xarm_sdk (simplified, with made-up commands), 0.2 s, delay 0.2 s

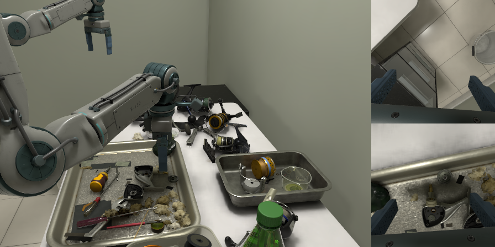R 413 -363 72, 0 0 -100, -78 -62 0, 110. L 725 240 223, 0 0 -100, 0 100 0, 110. Camera -113 -814 490, 73 53 -43, 58 -81 0
right.set_servo_cartesian([412.7, -363.4, 71.9, -179.9, -0.2, -51.5])
right.set_gripper_position(850)
left.set_servo_cartesian([724.5, 239.7, 223.0, 179.9, -0.1, -180.0])
left.set_gripper_position(850)

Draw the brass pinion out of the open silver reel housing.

right.set_servo_cartesian([414.6, -357.7, 71.6, -179.9, 0.0, -52.1])
left.set_servo_cartesian([724.5, 239.6, 222.9, 179.9, 0.0, -180.0])
